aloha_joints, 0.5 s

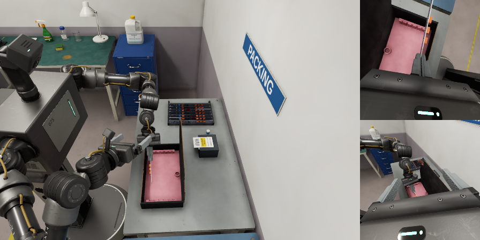R joints 76 48 -32 129 -63 9 -90, 472 -121 480, 31 89 -34, 94 -22 27, 110. L joints 72 25 -72 112 -70 -14 -89, 482 15 166, 12 -55 -83, -98 -22 1, 0. Torso joints 815. Base. Camera 664 -607 1086, -4 70 -71, 100 8 2
[1.252, 0.441, -1.265, 1.961, -1.224, -0.246, -1.560, 0.00, 1.320, 0.845, -0.559, 2.252, -1.097, 0.164, -1.571, 1.00, 0.815, 0.000, 0.000, 0.000]

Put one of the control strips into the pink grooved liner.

[1.163, 0.337, -1.399, 1.767, -1.208, -0.323, -1.752, 0.00, 1.321, 0.845, -0.559, 2.253, -1.097, 0.164, -1.569, 1.00, 0.815, 0.000, 0.000, 0.000]
